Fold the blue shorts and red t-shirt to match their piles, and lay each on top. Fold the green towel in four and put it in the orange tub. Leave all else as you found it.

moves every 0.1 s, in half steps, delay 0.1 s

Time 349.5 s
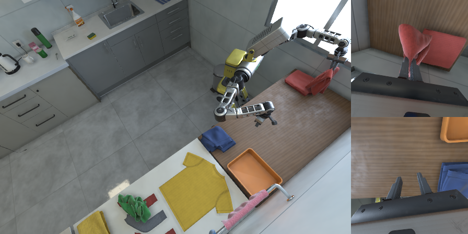C559 R610794393500600500428500431040e539750393 L758771485512597481446523581006e712730555

L493526507487500493500e496510544
L489522520487498493500
L483520528489498492500
L479520530489500492500
L479518530489500494500
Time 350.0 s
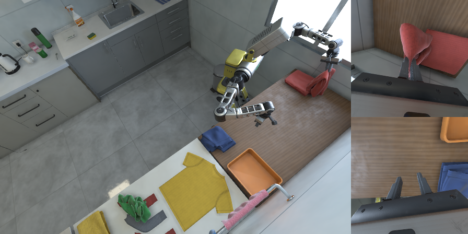C559 R610794393500600500428500431040e539750393 L755778489521593470448536577006e711734567

L479516533489500494500
L477516537489500494500
L476516538490500493500
L475518537490500493500
L475522537489500494500
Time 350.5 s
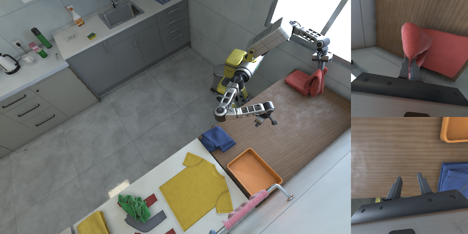C559 R610794393500600500428500431040e539751393 L749782498527588461451547573006e705740584

L473524538490500496500
L473528538490500493500
L473530538490500493500
L473532538489500494500
L476534538489500494500
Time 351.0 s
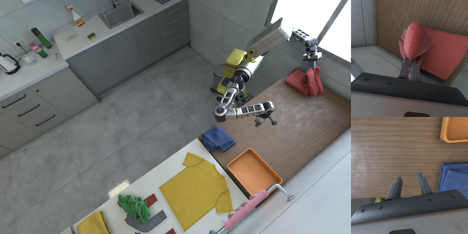C559 R610794393500600500428500431040e539751393 L741790509532582453454557568006e696748599

L476538538490500493500
L475540537490500493500
L475540537490500493500
L476542535490500493500
L479542533489500494500e445518530
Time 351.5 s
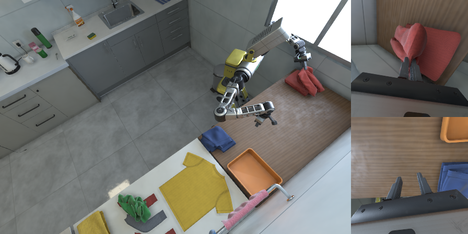C559 R610794393500600500428500431040e539751393 L735800519537575445458566562006e681754611

L480540528489500494500e448518527
L483536523490500493500e458516517
L484536521492500494500
L489534520492500494500
L489536520492500494500
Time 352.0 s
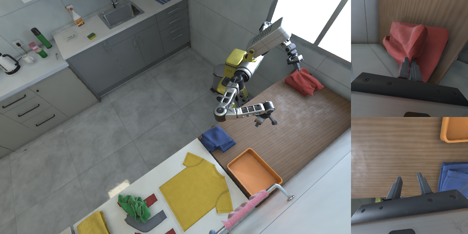C559 R610794393500600500428500431040e539750393 L730810526541568439462574556006e669758617

L489532517492500494500
L490528516493500496500
L492524511494500497500
L494518508497500497500
L496510504499500499500
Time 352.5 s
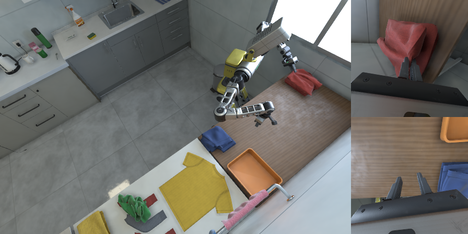C559 R610794393500600500428500431040e539750393 L727818530544562435465579551006e663758619

hold
hold
hold
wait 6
L500502500500500500507
L500504503500500500518
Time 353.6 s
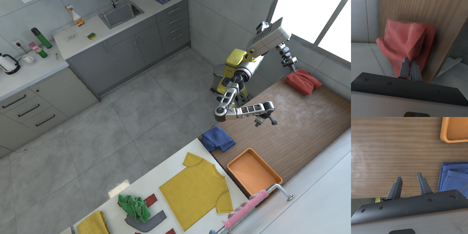C559 R610794393500600500428500431040e539750393 L727819530544562434466579551009e662759619

L500506503
hold
L500502500
L499500501
L496496507
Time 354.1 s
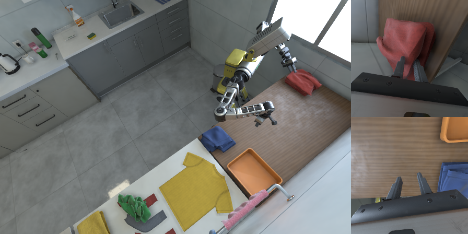C559 R610794393500600500428500431040e539750393 L727820530544562434466579551024e663758619

L490490516
L483484523
L482478527
L484476524
L489474517
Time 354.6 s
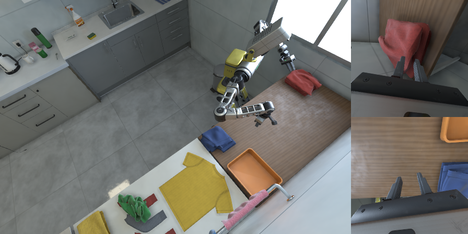C559 R610794393500600500428500431040e539750393 L724816536544562435465579551024e656755621

L493474507503502500500
L499474499508504500500
L501474493516508501500
L503472489521512501500
L504470484527514501500
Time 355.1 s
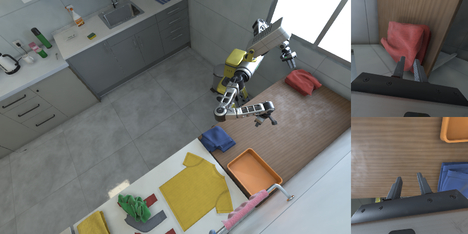C559 R610794393500600500428500431040e539750393 L722809536541567438468574559024e653753622

L506470483530516501500
L506472483530516501500
L506474483530518501500
L508476483527518501500
L511478483524518501500
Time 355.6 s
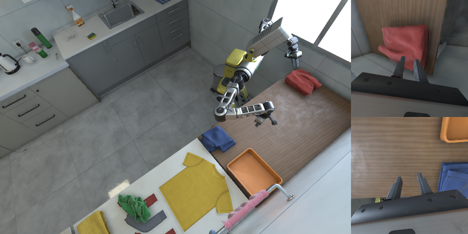C559 R610794393500600500428500431040e539750393 L724801532531583453478554581024e666751619

L510482482521518501500
L511486480521520501504
L514486477520522503500
L516486476518524501503
L517488475518526501500
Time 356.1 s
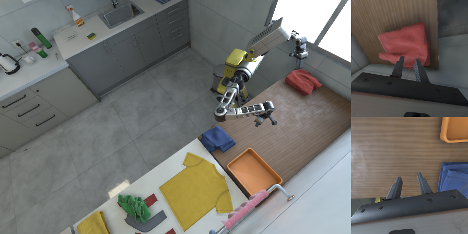C559 R610794393500600500428500431040e539750393 L727797527523591464492538592028e682751611

L518488473518526501505
L520488472518526501500
L518488470518528504505
L517490472518528504500
L518490473517526503504
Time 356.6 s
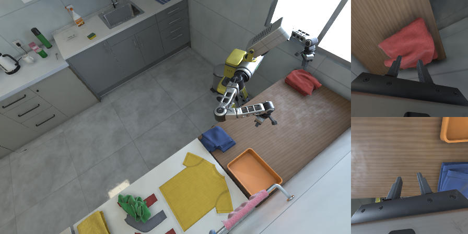C559 R610794393500600500428500431040e539750393 L732793520513596476515522596041e696751598

L518490473516524501500
L517492475513522501503
L516494479513520501500e524488459
L514494483511518503500
L511494486510514501500
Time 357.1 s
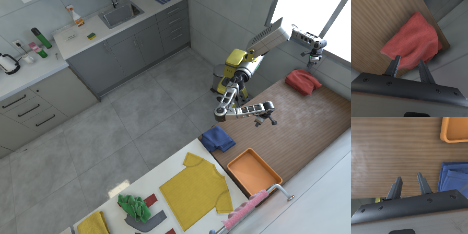C559 R610794393500600500428500431040e539750393 L737791512506599489538508592048e706749585

L508496489507512501500
L504498493
L501498499501502499503
L500500500
hold
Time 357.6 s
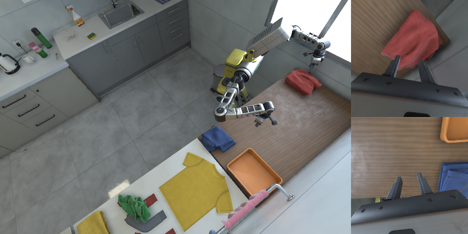C559 R610794393500600500428500431040e539750393 L738790510505600493544504590051e708748580

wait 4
L501500501
hold
hold
hold
L503504494500492500500
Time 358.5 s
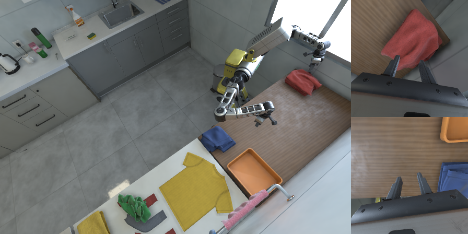C559 R610794393500600500428500431040e539750393 L738790510505600493544504590051e708748580

L506510486501484501500
L510514479500478503500
L511514475500476503500
L513516473501472501500
L513518470501470501500
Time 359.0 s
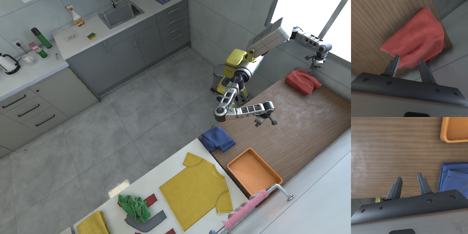C559 R610794393500600500428500431040e539750393 L740793506504600494528504596051e710748576

L514518469500468503500
L514520469500466503500
L516520467501464501500
L517520466503464503500
L516522465503464503500e507498459
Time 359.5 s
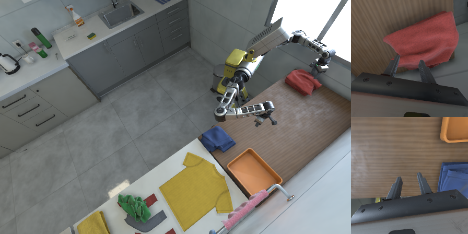C559 R610794393500600500428500431040e539750393 L744798497504600497496503600051e713750566

L514522466501466501500
L516518467500466503500
L514518469500468503500
L513518470501470501500
L511516472501472501500
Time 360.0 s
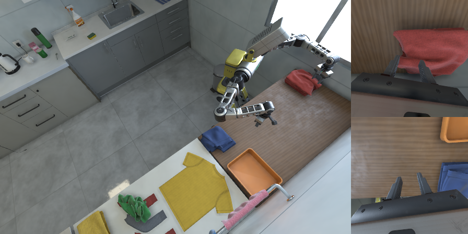C559 R610794393500600500428500431040e539750393 L748804488501600499465501594051e715751554

L510514476501474501500
L510512479500478500500
L508510483500482500500
L507508487500486500500
L504504493500492500500
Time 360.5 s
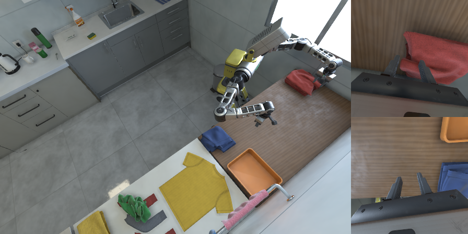C559 R610794393500600500428500431040e539750393 L751807482500600500446500584051e715752545

hold
hold
L500500500500500500494
L499504499501500501500
L499510499503500503500
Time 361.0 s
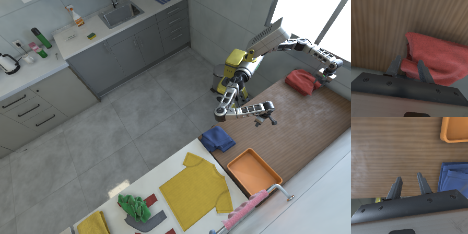C559 R610794393500600500428500431040e539750393 L751808482500600500444500583045e715753544

L499512499504502504500
L499512499507502504492
L499512499506500503500
L499512499506500503500
L499510501506500503500
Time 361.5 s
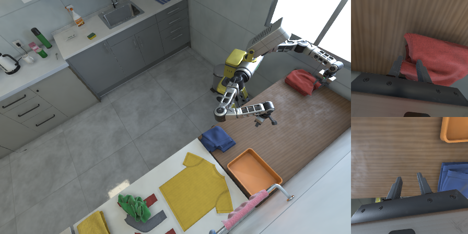C559 R610794393500600500428500431040e539750393 L751811481496600505444494583037e715754540

L497510500504500504500
L499510499504500504500
L499512499506500503497
L499512499506500503500
L499512499506500503500
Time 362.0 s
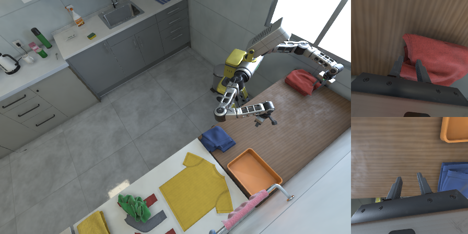C559 R610794393500600500428500431040e539750393 L750814481493599510445488582034e714755536

L499510499
L497510500503500503500
L499512501504500504500
L499512499506500503500
L499510499504500501500
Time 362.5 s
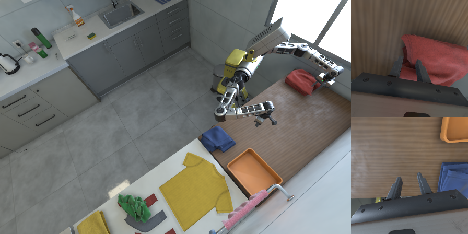C559 R610794393500600500428500431040e539750393 L750817481490599514445483582034e713757532

L499510501
L499512501503500503500
L500512500
L499512499504500501500
L499512501
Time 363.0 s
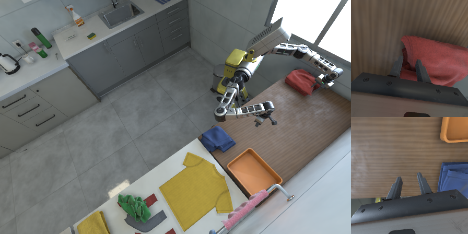C559 R610794393500600500428500431040e539750393 L750820481488598517445480581034e713758529

L499510501503500503500
L500510500503500503500
L499512499
L499512501503500500500
L499510501504500501500
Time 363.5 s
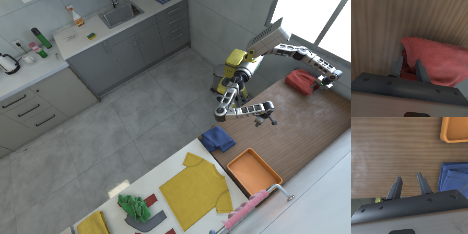C559 R610794393500600500428500431040e539750393 L749823481487597519446477581034e712760526

L500510500
L500508500501500501500
hold
hold
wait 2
L500500500
